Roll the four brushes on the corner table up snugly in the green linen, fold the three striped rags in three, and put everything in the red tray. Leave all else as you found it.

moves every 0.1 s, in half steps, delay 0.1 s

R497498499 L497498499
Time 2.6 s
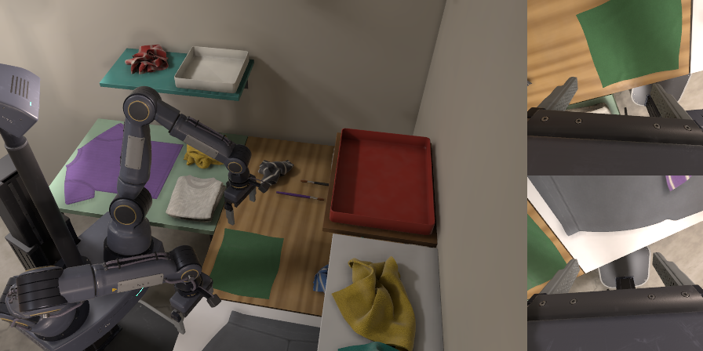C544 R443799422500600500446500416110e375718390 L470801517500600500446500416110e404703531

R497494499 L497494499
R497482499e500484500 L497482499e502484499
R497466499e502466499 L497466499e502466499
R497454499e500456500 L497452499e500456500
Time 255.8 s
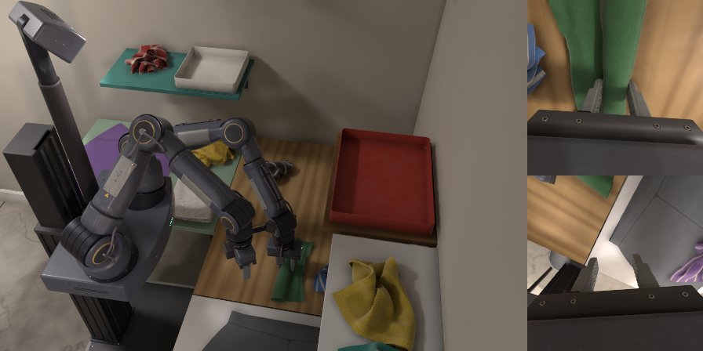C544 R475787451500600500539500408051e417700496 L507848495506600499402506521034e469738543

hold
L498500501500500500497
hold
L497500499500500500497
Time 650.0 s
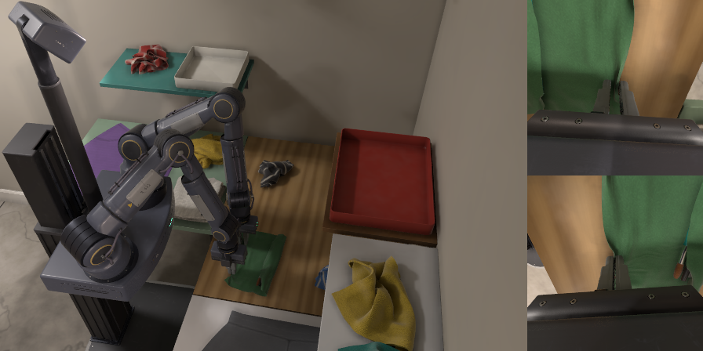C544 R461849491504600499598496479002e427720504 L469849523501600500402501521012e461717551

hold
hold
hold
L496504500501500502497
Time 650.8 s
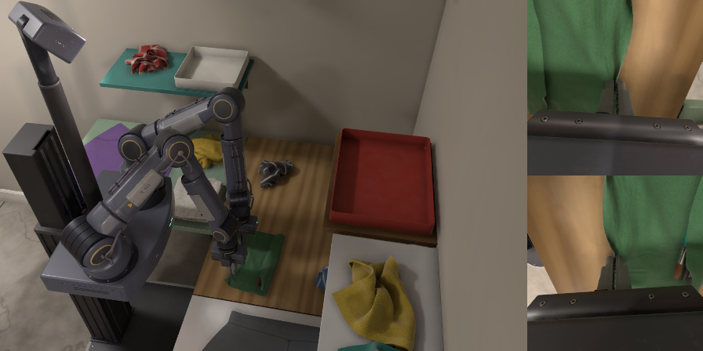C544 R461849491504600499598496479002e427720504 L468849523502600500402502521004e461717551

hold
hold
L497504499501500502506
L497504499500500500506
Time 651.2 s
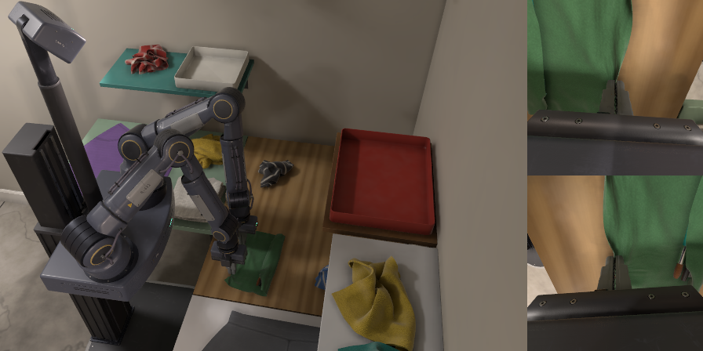C544 R461849491504600499598496479002e427720504 L468849523502600500402502521001e461717550

hold
hold
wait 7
R499494498 L497494499
R499486498 L500484500499500498500
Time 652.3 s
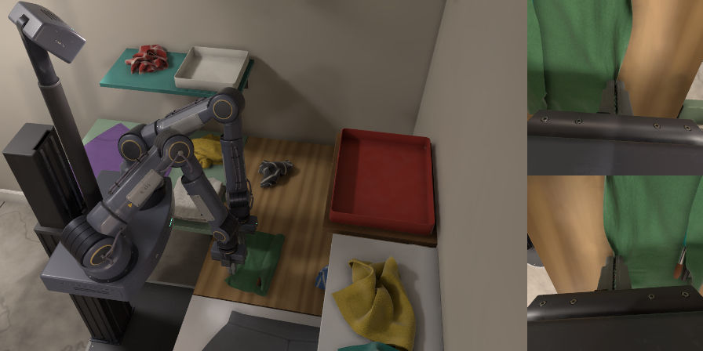C544 R461849491504600499598496479002e427720504 L468849523502600500402502521002e461717550

R501476497 L502474499500500496500
R501470497 L501470497
R505466497501500497500 L507464496500500496500
R511462495500500496500 L512460497500500496500
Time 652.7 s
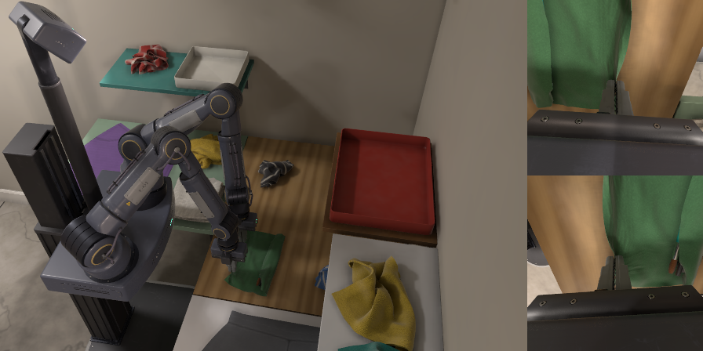C544 R461845491503600499598496479002e425717505 L469844522504600499402504521002e459713551

R516458495500500496500 L516458495500500496500
R520460495498500497500 L520458495500500496500
R522464494 L522464494
R520470495 L520470495
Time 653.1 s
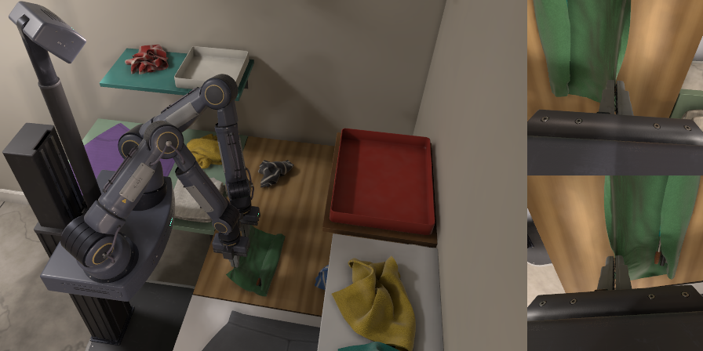C544 R465836490506600499598494479002e421712505 L472836522507600499402507521002e455708556

R520476495 L522474494
R522476494 L525474494
R524478493 L524478493
R524482493 L524482493
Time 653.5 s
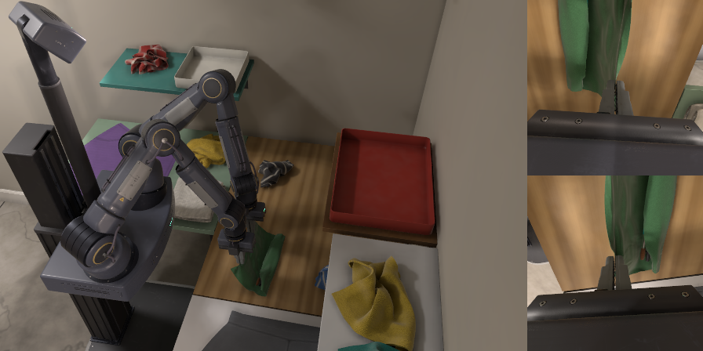C544 R470831489506600498598493479002e419711505 L478830521507600499402507521002e454706560

R526486493 L526486493
R528488492501500502500 L528486492499500503500
R528490492e520504483 L530488491
R530490491501500502500e521506485 L533490492501500502500
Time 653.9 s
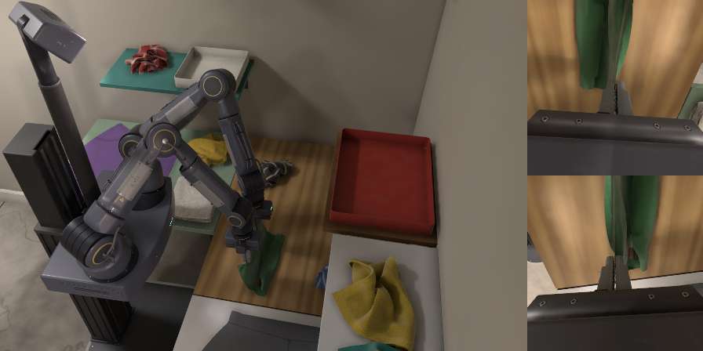C544 R476827488506600499598494479002e421711504 L483827519506600499402506521002e454707562

R530492491501500502500 L533492492501500502500
R530494491502500503500 L530494491501500502500
R531498493 L531498493501500502500
R533500489499500503500 L533502492502500503500
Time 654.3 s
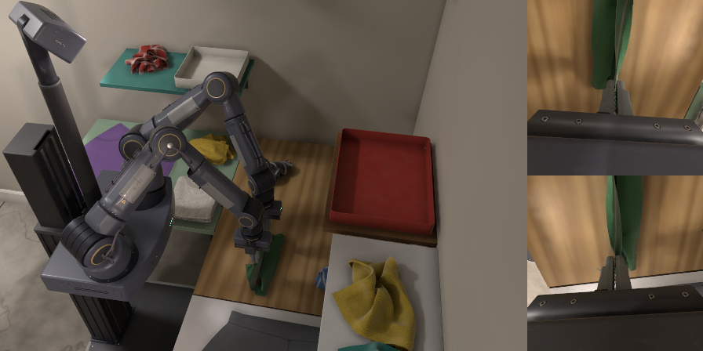C544 R482826487504600500598496479002e425713501 L490825518504600499402504521002e456710563

R532504490499500503500 L533506492
R533506492501500502500 L533506492499500503500
R531506493501500502500 L530508491499500503500
R530506491502500503500 L530512491
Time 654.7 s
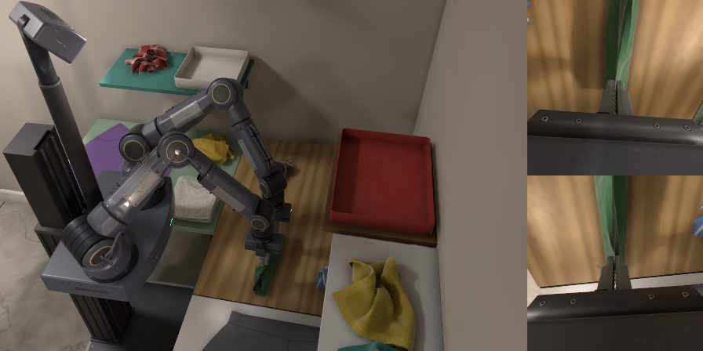C544 R490827485502600500598498479002e430718499 L498826516502600500402502521002e460715562

R528510492502500503500 L528514492501500502500
R528516492502500503500 L528516492502500503500
R526520493500500504500 L526518493502500503500
R524524493500500504500 L524522493500500504500
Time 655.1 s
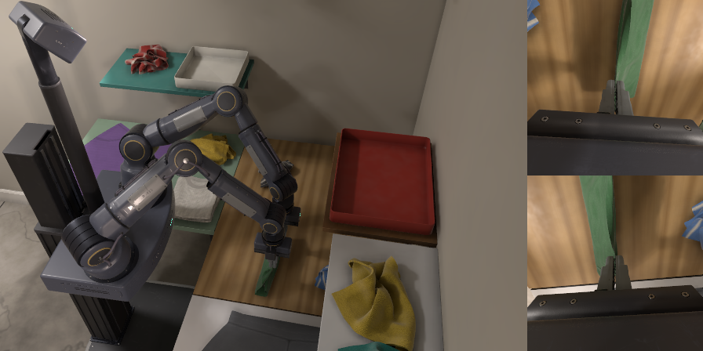C544 R496829484499600501598501479002e436723497 L505830515499600500402499521002e463721560

R522524494502500503500 L519522493500500504500
R517526494502500503500 L516524495500500504500
R513524494500500504500 L512522497502500503500
R510520497500500504500 L510520497502500503500
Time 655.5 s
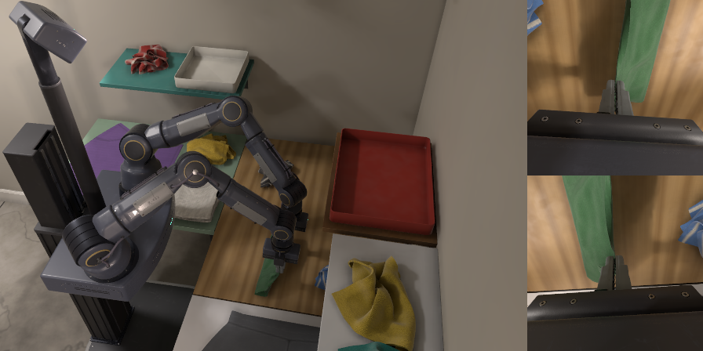C544 R502835482495600501598505479002e441731494 L509835514495600501402495521002e466729557

R508520498502500503500 L508518498502500503500
R506520499502500503500 L508520498500500504500
R505518497500500504500 L505518497500500504500
R503516498500500504500 L503518498500500504500
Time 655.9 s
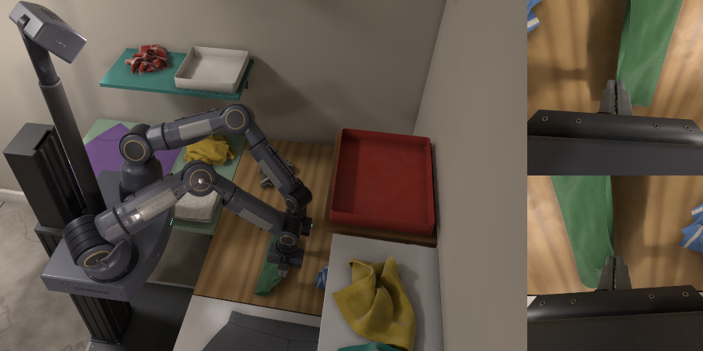C544 R504840482492600502597508479002e444737491 L512839513492600502403492521002e468735555

R501518497502500503500 L502518499502500503500
R500518500502500503500 L500518500502500503500
R499518498500500504500 L497518499502500503500
R499518498500500504500 L500516500500500504500
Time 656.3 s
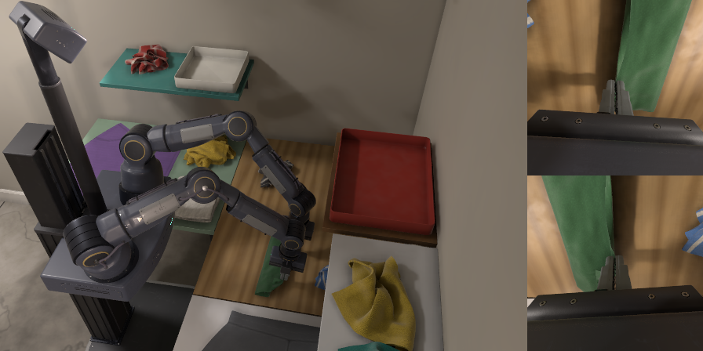C544 R505844482489599503597511479002e446742489 L512844513489599502403489521002e470740553

R499512498502500503500 L499514498500500504500
R497508499502500503500 L499508498500500504500
L497504499
hold
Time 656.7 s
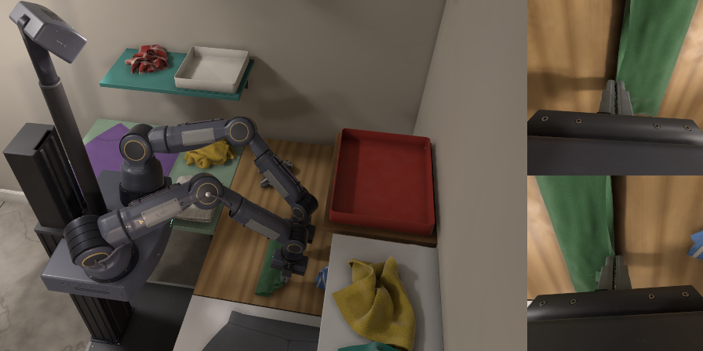C544 R505847482486599504597515479002e448745488 L513847513486599503403485521002e470744552

hold
hold
hold
R497502499 L497500499
R497504499500500500510 L496502500502500499510
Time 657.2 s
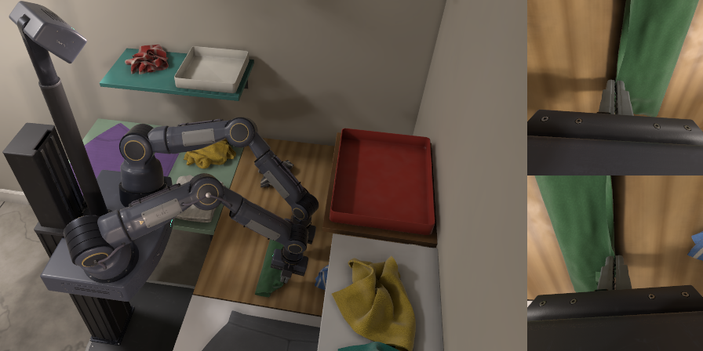C544 R505847482486599504597515479002e448746488 L513847513485599503403485521002e470744552

R499504498499500498505 L497502499501500497505
R502500499498500497507 L501500497500500496507
R502500499499500494500 L503498498499498494500
R503500498499500494509 L504498500499500494509
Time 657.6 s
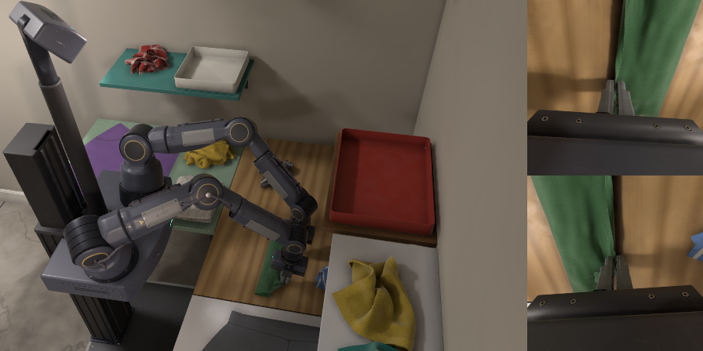C544 R505848482487599503597513479004e448746488 L513848513487599503403487521003e470744552

R503498498499500494500 L504498500499500494500
R502498499499500494500 L503500498499500494500
R501498497499500494500 L499500498499500494500
R499498498500500496500 L497498499499500494500
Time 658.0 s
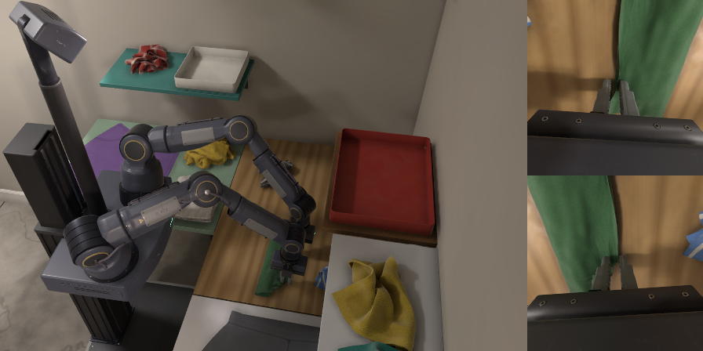C544 R506848481492600502597508479013e447745490 L514848513492600502403492521013e470743552

R497498499500500496500 L497498499500500496500
R498500501500500496500 L500498500500500496500
R504500495500500496500 L503498498
R509500488500500496503 L511498495501500497503
